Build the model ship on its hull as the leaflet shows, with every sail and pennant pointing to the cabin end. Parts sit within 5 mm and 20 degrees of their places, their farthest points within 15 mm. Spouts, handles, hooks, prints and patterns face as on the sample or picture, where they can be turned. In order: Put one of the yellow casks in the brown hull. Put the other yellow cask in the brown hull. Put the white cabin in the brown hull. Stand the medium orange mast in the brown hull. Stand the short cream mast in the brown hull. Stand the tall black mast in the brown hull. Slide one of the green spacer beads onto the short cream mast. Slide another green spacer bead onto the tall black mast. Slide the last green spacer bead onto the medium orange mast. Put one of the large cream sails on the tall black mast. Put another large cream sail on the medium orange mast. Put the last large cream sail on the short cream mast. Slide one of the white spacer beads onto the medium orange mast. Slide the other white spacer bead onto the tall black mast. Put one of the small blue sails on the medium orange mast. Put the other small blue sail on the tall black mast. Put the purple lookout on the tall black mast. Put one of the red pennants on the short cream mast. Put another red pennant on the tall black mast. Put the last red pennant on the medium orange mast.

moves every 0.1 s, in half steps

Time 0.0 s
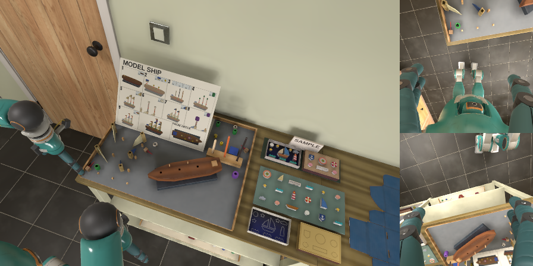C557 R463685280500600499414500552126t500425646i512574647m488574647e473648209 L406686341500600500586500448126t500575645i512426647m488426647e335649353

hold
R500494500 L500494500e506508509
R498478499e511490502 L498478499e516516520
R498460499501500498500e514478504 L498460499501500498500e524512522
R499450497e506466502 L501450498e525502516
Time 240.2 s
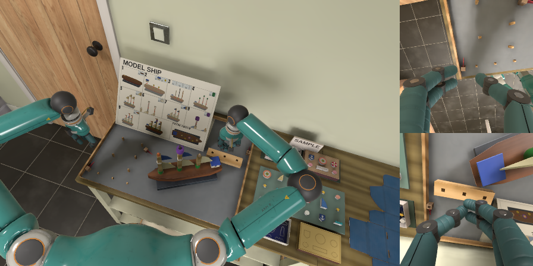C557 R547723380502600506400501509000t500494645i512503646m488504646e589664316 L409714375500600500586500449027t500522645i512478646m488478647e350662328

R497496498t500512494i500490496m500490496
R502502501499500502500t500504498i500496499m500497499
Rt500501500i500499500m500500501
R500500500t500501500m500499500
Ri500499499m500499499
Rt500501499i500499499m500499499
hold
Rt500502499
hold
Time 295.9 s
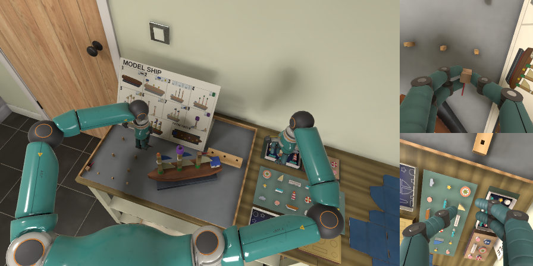C557 R595713366499600500499500600027t500477646i512521647m488522647e599667292 L461736390500600499525501597007t500513645i512487647m488490646e396667353

L514398490497482501500
L517398485497482501500
L523400479498482499500
L528404475498482499500
L538410470499482502500
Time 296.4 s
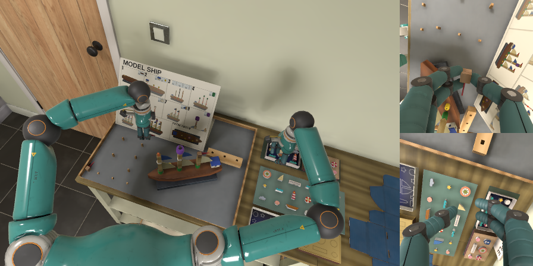C557 R595713366499600500499500600027t500477646i512521647m488522647e599667292 L466709385501600497508503600007t500513645i512487647m488490646e401654349

L547416464499482502500
L557424456497482501500
L560428455497482501500
L562428459497482501500
L563430465497482501500
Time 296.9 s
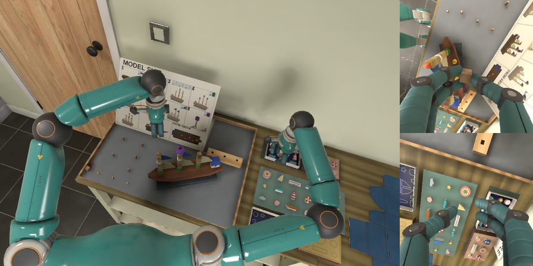C557 R595713366499600500499500600027t500477646i512521647m488522647e599667292 L480688374500600496491504600007t500513645i512487647m488490646e415644343

L572446459497482501500
L579466451497482501500
L577488447499482502500
L567502453499482502500
L548514467498482499500
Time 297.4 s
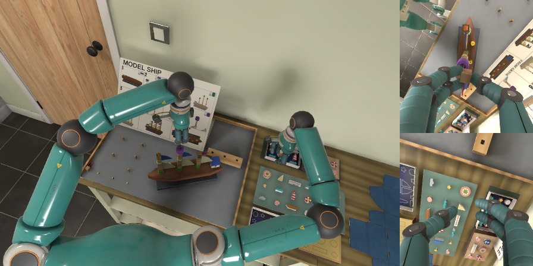C557 R595713366499600500499500600027t500477646i512521647m488522647e599667292 L500680362499600494474506597007t500513645i512487647m488490646e434641335

L529520481498484499500
L513516492
L502506497500496500500
hold
hold
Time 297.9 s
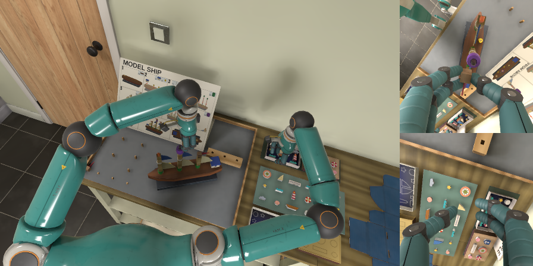C557 R595713366499600500499500600027t500477646i512521647m488522647e599667292 L503683359500600493467506594007t500513645i512487647m488490646e436642335

L492502505499502497500e490492501
L484504506499504497500i500512495e478492505
L478504507501504498500
L481506507502504497500
L490508505
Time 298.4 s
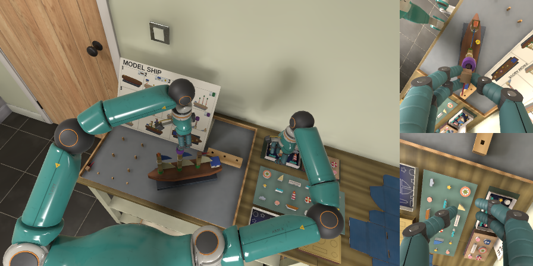C557 R595713366499600500499500600027t500477646i512521647m488522647e599667292 L500684360502600494469506595007t500513645i512487646m488490646e430640336

R500502500498500499500 L496508502
L500508500
L500510500
L500514500
L500516500
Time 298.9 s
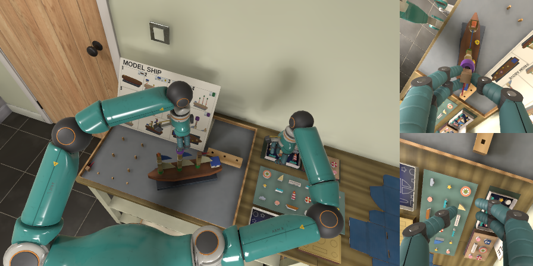C557 R595713366500600500499500600027t500477646i512521647m488522647e599667292 L499687361502600494470506595007t500513645i512487646m488490646e429641338

hold
hold
hold
L500506500
L500510500500498500500
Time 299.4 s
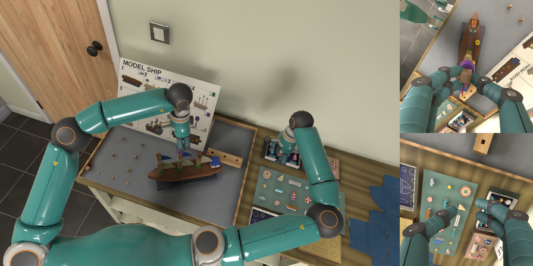C557 R595713366500600500499500600027t500477646i512521647m488522647e599667292 L499688361502600494470506595007t500513645i512487646m488490646e428642338

L499508502
hold
hold
L500500500t500492497i500509496m500505498
Lt500497499i500503499m500502499
Lt500501500i500499500m500499500
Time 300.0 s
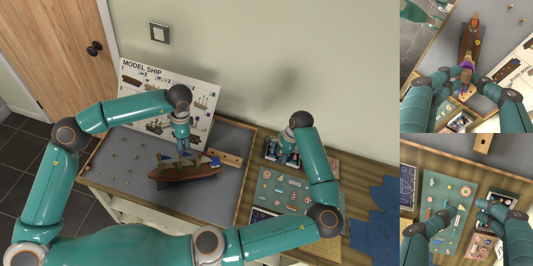C557 R595713366500600500499500600027t500477646i512521647m488522647e599667292 L499689361502600494469506595008t500513645i512486646m488490646e428642338

Lt500502500i500498500m500498500
Lt500503500i500497500m500497500
Lt500504500i500496500m500496500
Lt500507500i500493500m500490500
Li500495500
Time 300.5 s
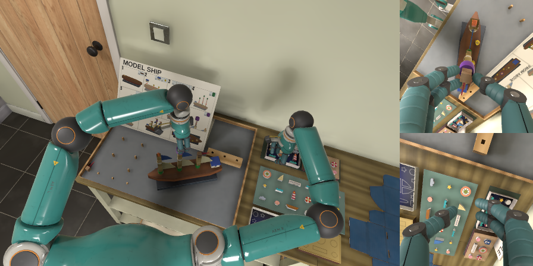C557 R595713366500600500499500600027t500477646i512521647m488522647e599667292 L499689361502600494469506595019t500519645i512481647m488485646e428642338

hold
hold
hold
hold
L498482499500506500500
L494464498500512500500
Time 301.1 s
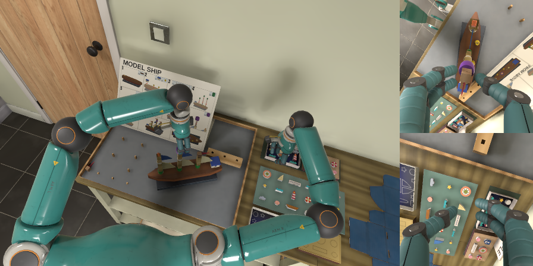C557 R595713366500600500499500600027t500477646i512521647m488522647e599667292 L499688361502600494470506595027t500522645i512478647m488478646e428642338

L475454491503516499500
L452460483503516499500
L424490482502516501500
L408524483500516500500
R500500500 L401544491500516500500
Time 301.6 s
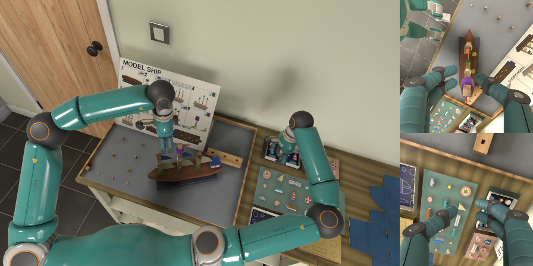C557 R595713366499600500499500600027t500477646i512521647m488522647e599667292 L484683357502600495485505599027t500522645i512478647m488478646e412638339

L402548496502516501500
L403548499502516501500
L402546503500516500500
L402546508500516500500e406524491
L404546509502516501500
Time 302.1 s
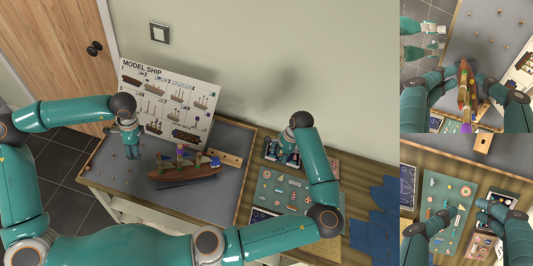C557 R595713366499600500499500600027t500477646i512521647m488522647e599667292 L458696358502600497500503600027t500522645i512478647m488478646e385644340

L401546510502516501500
L400544511502516501500t500498500i500502500m500502500
L403544511501516503500t500497499i500503499
L403546511501516503500t500498500i500502500m500502500
L404548512502516501500t500496499i500504499m500503499
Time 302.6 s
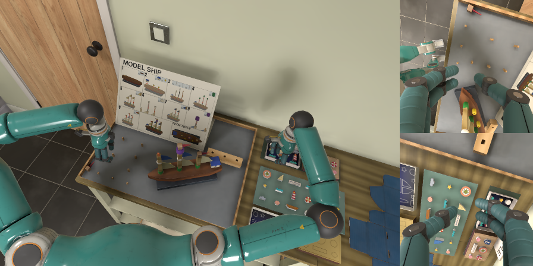C557 R595713366499600500499500600027t500477646i512521647m488522647e599667292 L434707361501600498513502599024t500521645i512480646m488480646e361653333

L405550510502516501500t500501500i500499500m500500501e431528455
L411558509502516501500t500497499i500503499m500503499
L419566507502516501500t500501501i500499501m500500501
L433580504501516503500t500501501
L449590505502516501500m500499500
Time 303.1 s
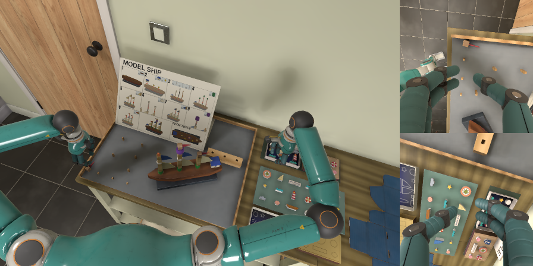C557 R595713366499600500499500600027t500477646i512521647m488522647e599667292 L409725363500600499529501596021t500520645i512481647m488481647e346662323

L467594503502516501500
L482586502502516501500
L492568502e498518506
L497548501
L500524500
